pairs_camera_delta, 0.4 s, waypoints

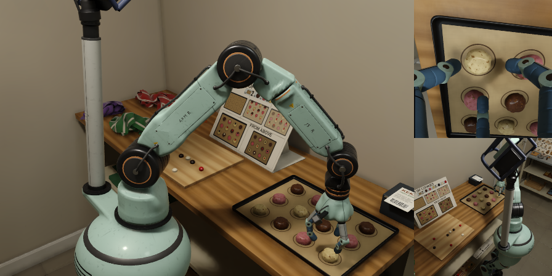R 341 280 1066, 2 90 45, -24 -43 87, 64, tips 0 -40 146, 35 21 147, -35 20 147. Base. Camera 797, -2 -90 -44

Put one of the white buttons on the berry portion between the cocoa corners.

position x=-28 y=-26 z=+18 rotation rx=+0.0 ry=-0.1 rz=+0.1 grip=-1 thumb thumb_x=+0 thumb_y=+0 thumb_z=+0 index index_x=+0 index_y=+0 index_z=+0 middle middle_x=+0 middle_y=+0 middle_z=+0 | base forward=+0 left=+0 turn_left=+0.0
